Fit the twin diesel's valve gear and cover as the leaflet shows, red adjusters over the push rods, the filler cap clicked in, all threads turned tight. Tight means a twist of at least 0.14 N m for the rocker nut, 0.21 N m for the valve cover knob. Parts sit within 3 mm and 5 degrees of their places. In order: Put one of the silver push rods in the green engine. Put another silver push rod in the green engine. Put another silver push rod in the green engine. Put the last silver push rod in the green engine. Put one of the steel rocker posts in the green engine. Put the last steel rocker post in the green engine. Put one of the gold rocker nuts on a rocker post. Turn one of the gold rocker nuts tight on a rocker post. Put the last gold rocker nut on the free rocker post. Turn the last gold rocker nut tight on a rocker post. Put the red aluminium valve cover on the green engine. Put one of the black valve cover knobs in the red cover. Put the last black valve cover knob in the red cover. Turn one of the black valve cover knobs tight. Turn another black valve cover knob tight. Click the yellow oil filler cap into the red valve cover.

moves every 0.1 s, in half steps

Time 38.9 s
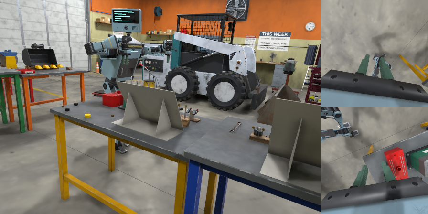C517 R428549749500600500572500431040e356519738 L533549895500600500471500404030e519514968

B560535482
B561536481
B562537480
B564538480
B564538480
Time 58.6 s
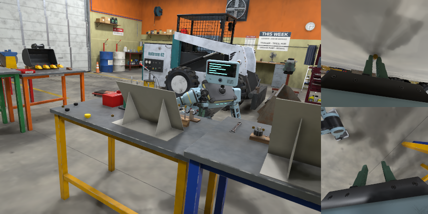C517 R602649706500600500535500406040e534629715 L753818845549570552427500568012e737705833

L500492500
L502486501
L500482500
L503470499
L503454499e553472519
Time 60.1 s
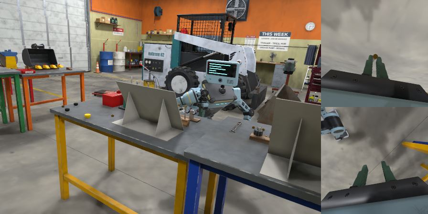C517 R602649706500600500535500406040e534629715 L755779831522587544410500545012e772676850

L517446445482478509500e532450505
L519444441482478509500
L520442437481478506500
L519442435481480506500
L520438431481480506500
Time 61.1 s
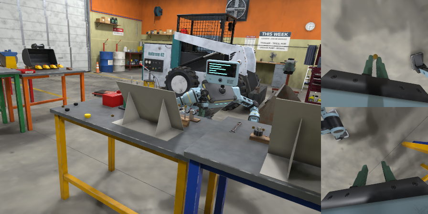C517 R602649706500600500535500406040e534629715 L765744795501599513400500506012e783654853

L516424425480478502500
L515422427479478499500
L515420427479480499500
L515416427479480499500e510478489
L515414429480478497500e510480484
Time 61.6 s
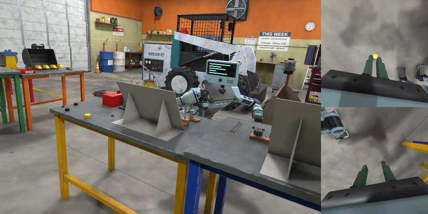C517 R602649706500600500535500406040e534629715 L769722775501600494401500486012e786648852

L514412431480478495500
L513410434480480495500
L512408436480480495500
L511404438480478495500
L512402443479478493500
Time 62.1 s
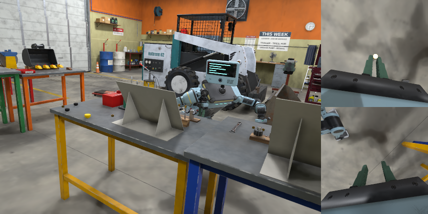C517 R602649706500600500535500406040e534629715 L772696758508597477406500466012e788646846

L510402446480478491500
L509400450482480491500
L508398454482482491500e508488458
L502398458482488491500
L495398460482492491500
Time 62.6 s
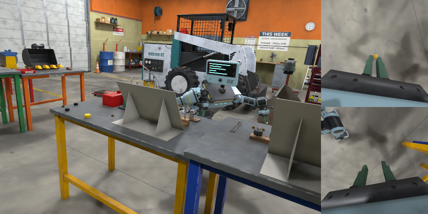C517 R602649706500600500535500406040e534629715 L773669746520591463412500452012e790644835

L490398462482496490500
L486398467482500490500
L482396472482500490500
L479396476482500490500e503464450
L476394477481500489500e504440463
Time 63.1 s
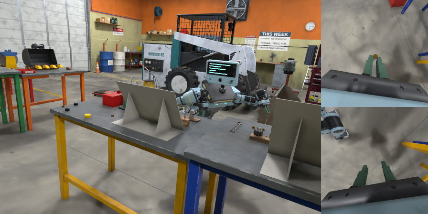C517 R602649706500600500535500406040e534629715 L769641738529581449413500451012e790638821

L477398481482500491500e503430473
L477406486484502492500e500432481
L481422489487502493500e497440484
L484438490489500494500e496456486
L489460494492500497500e496470492
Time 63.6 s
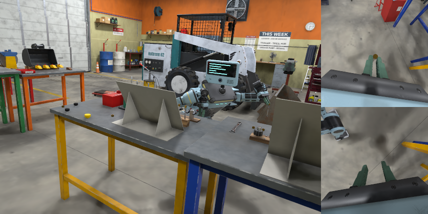C517 R602649706500600500535500406040e534629715 L763619735534572439413500451012e790622815

L494482498496500499500
hold
hold
hold
R498496499 L500496500
R498488499e499490502 L500488500e498500493
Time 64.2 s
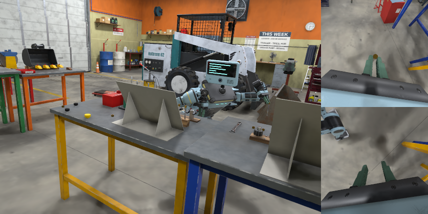C517 R602649706500600500535500406040e534629715 L763618735534571438413500451012e790620815

R499480502e499478502 L500478500e495496490
R501472503e499470504 L499472502e494486494
R500464500e499464504 L499466502e493478495
R500456500e499458504 L499456502e492470497
R500450500e501456503 L500450500e491464497
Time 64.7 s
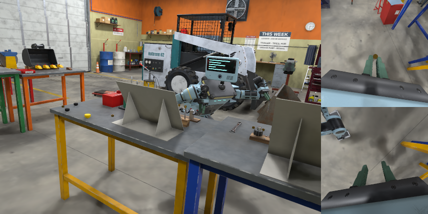C517 R602639706500600500535500406040e534621715 L763608735534571438413500451012e788615813

R499444502e504454501 L499442502498500499500e489458496
R499444502e503452503 L499442502e490456499
R500452500e501454504 L500450500e491458501
R500462500498500499500e500460506 L498462499e492464504
R500462500e500462506 L498462499e492464504
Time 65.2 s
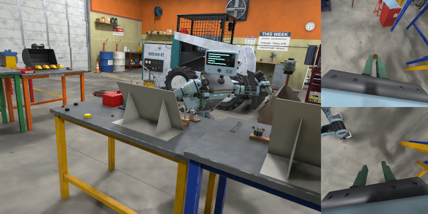C517 R602626706500600499535499406040e535609716 L762594735534571438413500452012e786604813

R500460500e500460506 L500460500e492464504
R500462500e500458506 L502462501e492464506
R500460500e500458506 L500460500e492462506
R500456500e500454506 L500454500e492458506
R500454500e501452504 L500454500e492456504
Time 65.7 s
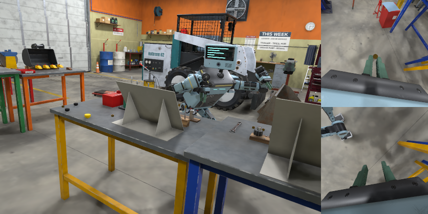C517 R602614706500600499535499406040e535597718 L763582735534570438413500451012e784594814

R500462500e501460504 L500462500e492464504
R501464498e500462506 L500466500e492466504
R501460498e500456506 L500460500e492462504
R500456500e501454504 L500456500e493458502
R500462500e501460504 L500462500e493464502
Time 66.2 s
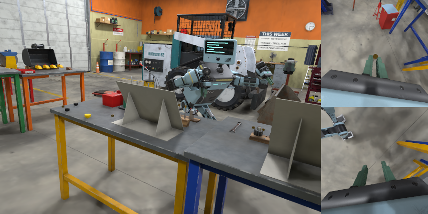C517 R602603706500600499535499406040e535585719 L763572735534570438413500451012e782583815

R500462500e501462503 L500462500e493466502
R500462500e501462503 L500460500e494464500
R500466500e501464503 L500466500e494468500
R500468500e501466503 L500470500e494470500
R501466498e501464503 L501466498e494470500
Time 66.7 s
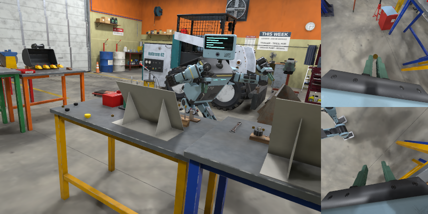C517 R602594706500600499535499406040e535576720 L763562735534570438413500451012e780575816

R500462500e501462503 L500462500e494466500
R500462500e501460503 L500462500e494466500
R500460500e501458503 L500460500e494464498
R500464500e501462503 L500464500e494468498
R500464500e501464503 L500464500e494470498
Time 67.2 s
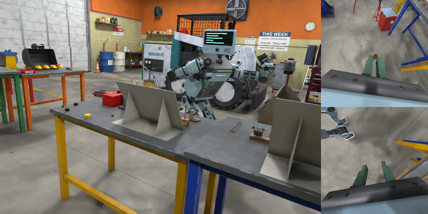C517 R602583706500600499535499406040e535565720 L763552735534570438413500452012e778566815

R500464500e501462503 L501462498e492468497
R500460500e501458503 L500460500e493464495
R501462498e501460503 L500464500e493468495
R500466500502500501500e499462502 L500468500e494472498
R500474500e499466504 L501474498500500500500e494476498
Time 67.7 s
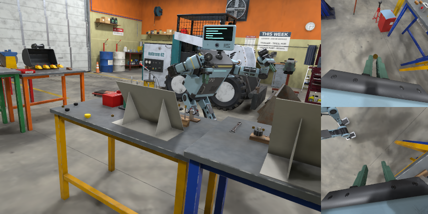C517 R602574706500600500535500406040e535555721 L763543735534570438413500451012e777558815

R500480500e496472505 L501482498e494482498
R500490500e499482504 L500488500e495492496
R500496500 Le494502494
L500500500
hold
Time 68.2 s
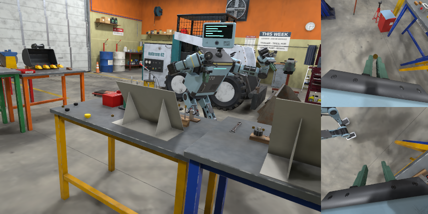C517 R602572706500600500535500406040e534550722 L763541735534571438413500451012e776556814

hold
hold
L500498500502500501500
B502498497
L500498500 B504494492
B507491486
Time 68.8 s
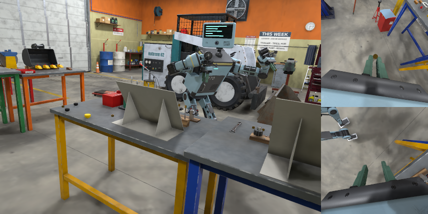C517 R600571705500600500534500406040e533550722 L762541732533571438412500452012e775556811

B510488480
B512484475
B514481471
B516478467
B518475462
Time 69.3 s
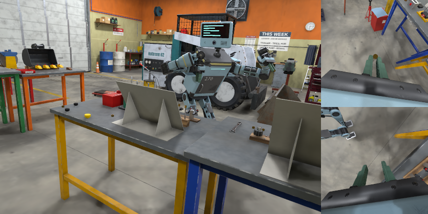C517 R583572699500600500525500403040e518550722 L746541710527571435408500461012e767556788

B520473458
B522470454
B524468451
B525466447
B526464445
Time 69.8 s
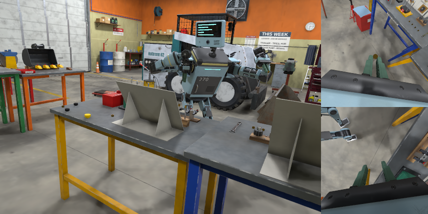C517 R551572692500600500508500400040e491550726 L714541674515571432402500478012e748556747

B527462442
B527460441
B528460440
L499498502498500499500 B529459438
B529459437
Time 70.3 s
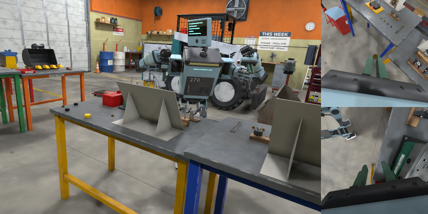C517 R509572691500600500485500401040e458550738 L664541638500571430400500500012e714556701

B529459437
B529459438
B528460439
B527461440
B527462442
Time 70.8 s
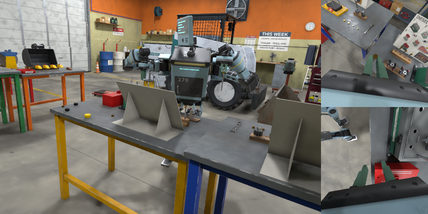C517 R467572701500600500462500407040e428550759 L605541613483571432403500524012e668556663

B526463445
B525465447
B524467450
B522470453
B520472457
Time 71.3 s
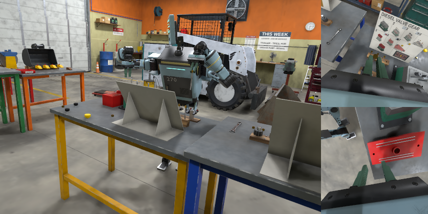C517 R434572716500600500445500416040e407550780 L552541603470571436409500542012e624556640

B518475461
B517478466
B515481470
B512484475
B510487480
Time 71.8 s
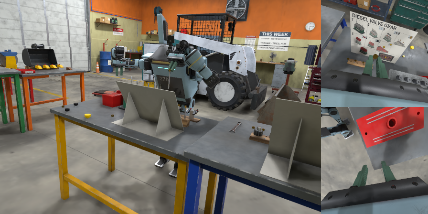C517 R415572729500600500435500424040e396550796 L518541602463571440415500553012e594556630

B507490485
B505494490
hold
hold
hold
